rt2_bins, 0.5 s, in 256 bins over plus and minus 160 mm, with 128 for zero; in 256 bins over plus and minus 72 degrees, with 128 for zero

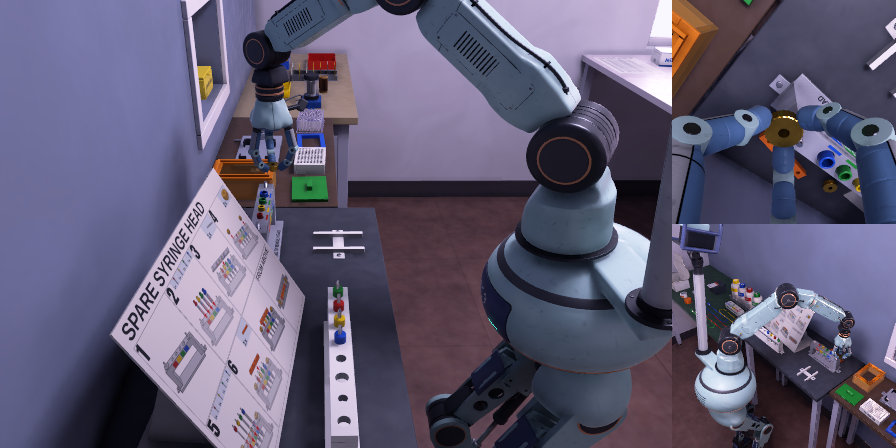R 472 -347 944, 0 0 -100, -19 98 0, 23, tips 0 -19 146, 16 10 146, -19 10 146. Base. Camera 401 823 1452, -5 -87 -49, -100 5 1

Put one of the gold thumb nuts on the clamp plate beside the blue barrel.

0 139 149 139 128 128 164 240 128 128 128 128 128 128 128 128 128 128 128 128
